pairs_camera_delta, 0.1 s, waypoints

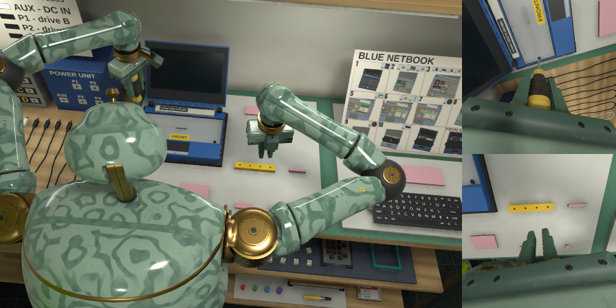R 93 -3 1091, -3 55 83, 100 -5 8, 13. L -268 -182 1147, -4 59 80, -57 65 -50, 29. Base. Camera 1842, 3 -60 -80

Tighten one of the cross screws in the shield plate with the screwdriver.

R: position x=+0 y=+0 z=+0 rotation rx=+0.1 ry=-0.4 rz=+0.1 | L: position x=+0 y=+1 z=-2 rotation rx=+1.2 ry=-22.0 rz=-29.8 grip=-29 | base forward=+0 left=+0 turn_left=+0.0
